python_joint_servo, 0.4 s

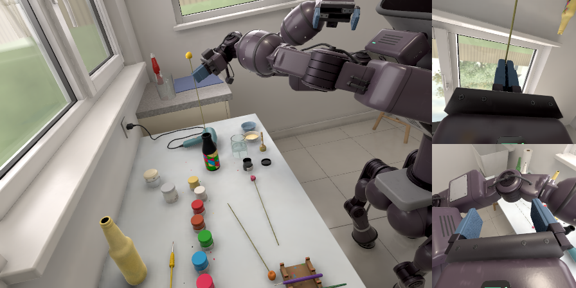R joints 126 55 -2 141 -90 89 42, 467 -69 510, 43 85 -28, 90 -40 18, 94. L joints 155 13 -87 44 48 -81 80, 897 -186 402, 89 21 -40, -23 97 -1, 2. Torso joints 55. Camera 895 696 648, -1 -85 -52, -98 12 -17
right.servo_j([2.200, 0.965, -0.039, 2.456, -1.565, 1.560, 0.739])
right.gripper.move(0.094)
left.servo_j([2.704, 0.222, -1.523, 0.773, 0.839, -1.416, 1.394])
left.gripper.move(0.002)
torso.move(0.055)

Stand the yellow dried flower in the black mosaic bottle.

right.servo_j([2.198, 0.965, -0.038, 2.456, -1.565, 1.560, 0.738])
left.servo_j([2.638, 0.239, -1.577, 0.863, 0.808, -1.405, 1.502])
left.gripper.move(0.000)
